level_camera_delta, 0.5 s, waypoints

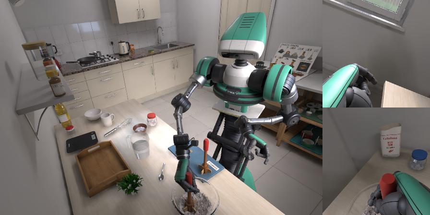R 90 689 487, 55 73 -40, -68 12 -72, 0, tips 14 54 120, 23 43 122, 5 38 118, -11 43 55, -22 42 51. L 427 714 659, -37 57 -73, -89 1 45, 38, tips 15 -10 124, 15 -83 125, 6 -43 74, -10 -40 66, -21 -39 60. Base. Camera 855, -4 49 87, 100 8 0

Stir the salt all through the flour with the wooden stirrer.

R544506493499493500500t500522486i495488493m499493495r500500500l500500500 L500500500500500500499t500500500i500500500m500500500r500500500l500500499 B500500500
